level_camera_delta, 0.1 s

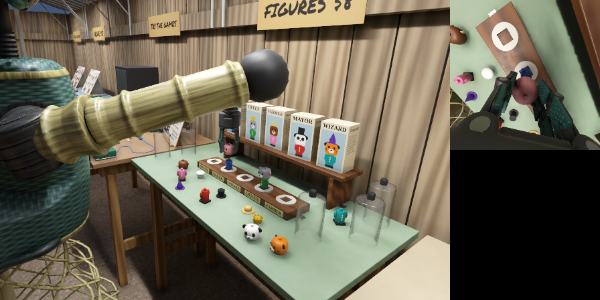R 23 372 1144, -1 100 -1, 98 1 -19, 41. Base. Camera 505, 1 32 95, 100 -2 0

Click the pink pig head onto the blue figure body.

R503511508501501499491 B500500500
